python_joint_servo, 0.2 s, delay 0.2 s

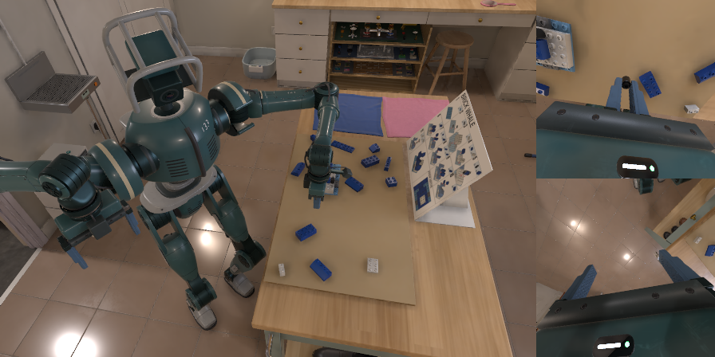R joints -5 126 34 102 -47 104 -150, 339 -340 378, 0 0 -100, 0 100 0, 110. L joints 89 58 -90 114 -91 90 90, 417 246 95, 0 0 -100, 56 -83 0, 14. Torso joints 393. Base. Camera 913 -365 1008, -54 45 -71, 68 74 -5
right.servo_j([-0.088, 2.206, 0.592, 1.773, -0.828, 1.820, -2.615])
right.gripper.move(0.110)
left.servo_j([1.554, 1.015, -1.564, 1.984, -1.581, 1.569, 1.567])
left.gripper.move(0.014)
torso.move(0.393)
base.move(0.000, 0.000, 0.000)

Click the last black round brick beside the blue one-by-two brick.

right.servo_j([-0.088, 2.206, 0.591, 1.774, -0.829, 1.820, -2.615])
left.servo_j([1.528, 1.426, -1.541, 2.202, -1.576, 1.576, 1.390])
left.gripper.move(0.000)
